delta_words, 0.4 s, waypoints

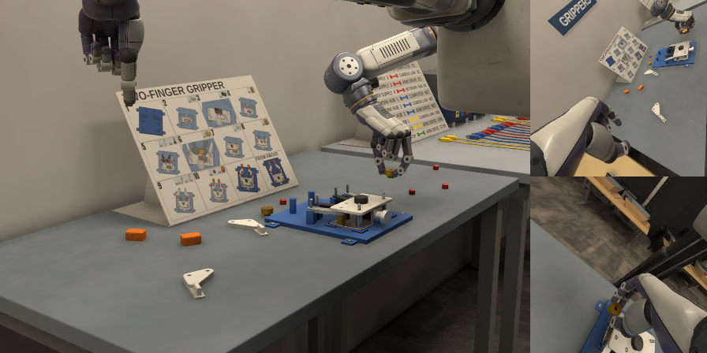R 255 333 1409, 0 100 0, 83 0 -56, 18, tips 14 29 124, 25 62 126, 6 61 125, -10 43 56, -22 42 51. L -175 104 888, 1 100 0, 20 0 -98, 17, tips 15 -25 124, 15 -70 126, 7 -44 74, -10 -40 66, -22 -39 59. Base. Camera 1233, 0 24 97, 100 2 0

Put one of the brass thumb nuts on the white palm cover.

R left 23 down 11 near 49 ccw 11 close 15t502511497i498491497m501497498r500499501l500500500 L right 0 tipaway 0 open 1t500500500i500500500m500500500r500500500l501500499
